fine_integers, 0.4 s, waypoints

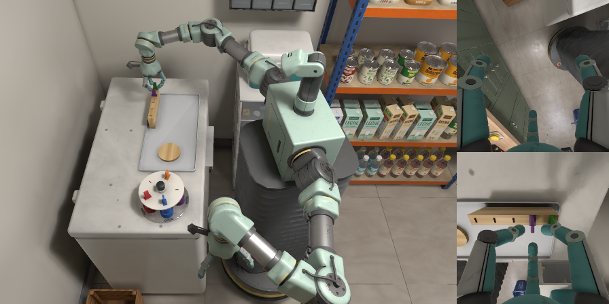R 501 -566 141, 0 0 -100, -66 -75 0, 32, tips 0 -24 146, 21 12 147, -21 12 146. L 359 361 289, 0 0 -100, 0 -100 0, 142, tips 0 82 147, 71 -41 147, -71 -41 147. Base. Camera 455 731 1275, -15 -59 -79, -98 21 3
50138,-56607,14077,29382,-11098,16,3217,0,-2383,14615,2101,1225,14655,-2089,1202,14622,35913,36064,28949,-31406,-12,27,14210,0,8200,14657,7110,-4105,14652,-7109,-4105,14653,0,0,0

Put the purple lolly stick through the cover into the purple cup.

50115,-56540,12882,29385,-11102,14,2377,0,-2033,14615,1751,975,14655,-1789,1002,14622,35914,36069,28945,-31421,-12,29,14210,0,8202,14656,7110,-4105,14652,-7109,-4105,14652,8,1,-1
